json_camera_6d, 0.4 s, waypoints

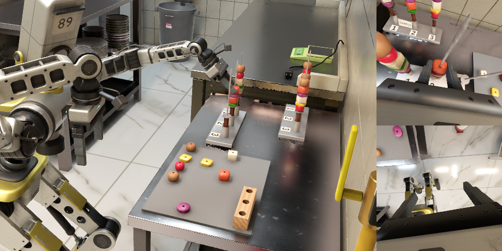R -231 50 1042, -4 89 46, -14 45 -88, 110. L 174 -141 1675, 67 73 14, -29 43 -85, 33. Base. Camera 812, 5 -89 -46
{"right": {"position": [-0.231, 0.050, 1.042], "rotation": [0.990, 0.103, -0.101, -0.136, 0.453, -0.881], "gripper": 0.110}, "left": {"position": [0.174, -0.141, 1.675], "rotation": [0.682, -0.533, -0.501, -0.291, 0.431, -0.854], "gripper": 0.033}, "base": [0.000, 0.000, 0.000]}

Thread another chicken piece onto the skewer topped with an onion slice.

{"right": {"position": [-0.228, 0.050, 1.043], "rotation": [0.990, 0.105, -0.099, -0.136, 0.452, -0.882], "gripper": 0.110}, "left": {"position": [0.173, -0.139, 1.674], "rotation": [0.710, -0.505, -0.492, -0.290, 0.426, -0.857], "gripper": 0.054}, "base": [0.000, 0.000, 0.000]}
